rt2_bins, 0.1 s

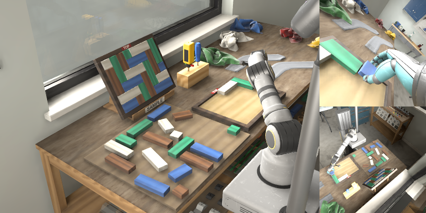R 416 -548 64, 14 -6 -99, 1 -100 6, 36, tips 12 15 104, 17 63 105, 3 64 105. Base. Camera -294 1040 959, 55 -65 -52, -78 -63 -3

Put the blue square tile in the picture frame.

0 128 127 126 128 134 128 187 128 128 128 128 128 128 128 128 128 128 128 128
